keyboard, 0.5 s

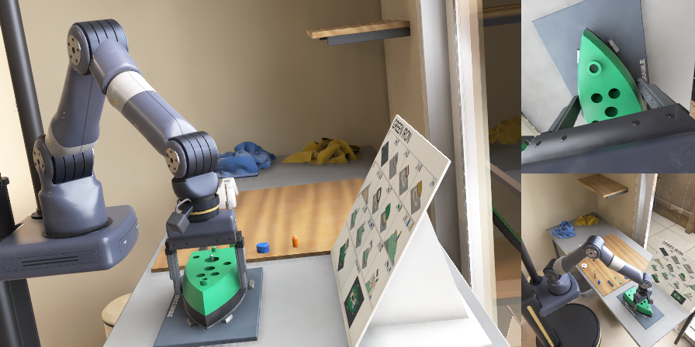R -138 422 1072, 0 100 0, -100 0 3, 99. Base. Camera 1269, -3 22 97, 99 12 0

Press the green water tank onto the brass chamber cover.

> r3 z10
